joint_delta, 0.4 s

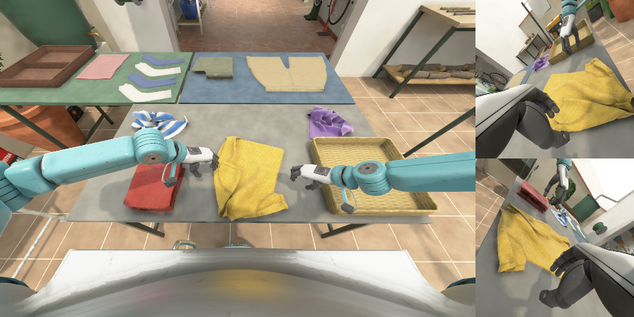R joints 101 62 -148 119 161 13 -91, 370 -237 889, 12 5 -99, 59 80 11, 41, tips 15 19 124, 21 75 125, 4 74 126. L joints 57 50 -78 119 53 -50 15, 395 113 936, -1 -1 -100, -56 83 0, 39, tips 15 -20 124, 21 -74 125, 4 -74 125. Torso joints 388. Base. Head 0 56. Camera 114 0 1432, 56 0 -83, 0 -100 0

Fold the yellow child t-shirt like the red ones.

R500500500500500500500501t500500500i500500500m500500500 L514493510477513494493502t500501500i500501500m500500500 E500499
